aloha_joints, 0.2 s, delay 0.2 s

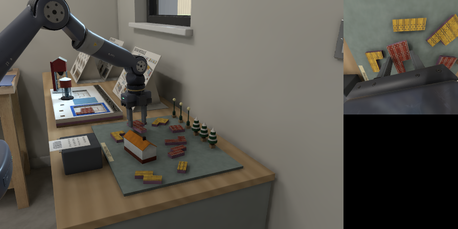R joints -17 56 60 0 63 91, 611 169 51, 1 0 -100, 96 28 1, 50. Torso joints 512. Base. Camera 317 -851 452, 37 87 -33, 92 -39 1
[-0.297, 0.985, 1.051, -0.003, 1.099, 1.583, 0.46, 0.512, 0.000, 0.000, 0.000]

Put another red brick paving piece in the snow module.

[-0.470, 0.888, 1.101, -0.009, 1.150, 1.832, 0.40, 0.512, 0.000, 0.000, -0.001]
